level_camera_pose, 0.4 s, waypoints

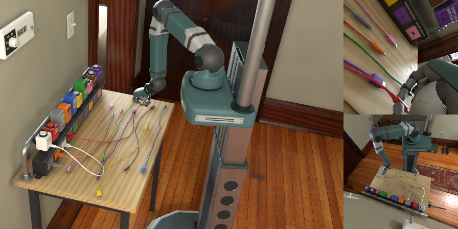R -25 1177 1852, 17 94 28, -84 0 54, 0, tips 18 36 106, 20 56 108, 7 45 63. Base. Camera 1216, 6 55 83, 99 -11 0
R494794713517594528416500554000t500500500i500500500m500500500 B500500500

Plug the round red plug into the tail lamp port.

R491769705518594528416500554000t501508496i500493496m500500499 B499500500
